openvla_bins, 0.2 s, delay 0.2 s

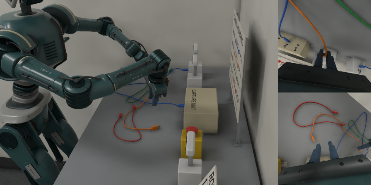R 53 28 1349, -8 66 75, -32 -73 61, 26. L 121 -58 1649, 72 69 8, 18 -30 94, 12. Base. Camera 1587, -5 -90 -43

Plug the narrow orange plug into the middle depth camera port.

128 138 119 113 111 110 60 143 139 132 131 128 128 0 128 128 128
